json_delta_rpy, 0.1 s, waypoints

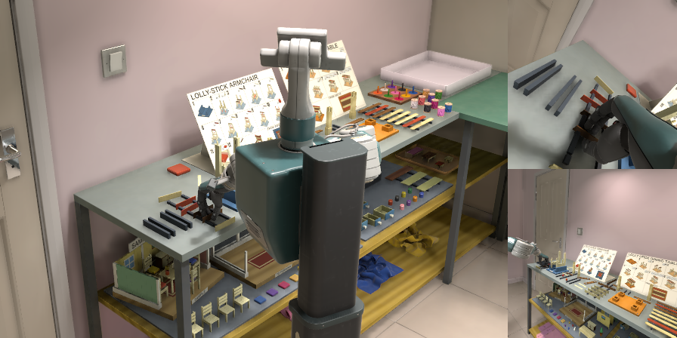R 509 3 20, 9 3 -100, 94 34 9, 14, tips 15 32 125, 23 61 126, 6 61 126, -10 40 66, -21 39 60. Base. Camera -1165 732 1037, 80 -42 -43, -46 -89 1

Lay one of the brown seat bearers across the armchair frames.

{"arm": {"position": {"x": 0.0, "y": -0.5, "z": -3.3}, "thumb": {"thumb_x": -0.5, "thumb_y": -0.5, "thumb_z": 0.0}, "index": {"index_x": 0.0, "index_y": -0.1, "index_z": 0.0}, "middle": {"middle_x": 0.0, "middle_y": 0.1, "middle_z": 0.0}, "ring": {"ring_x": -0.1, "ring_y": 0.7, "ring_z": -1.4}, "little": {"little_x": 0.7, "little_y": -0.3, "little_z": 0.0}}, "base": {"forward": -0.2, "left": -0.5, "turn_left": 0.0}}
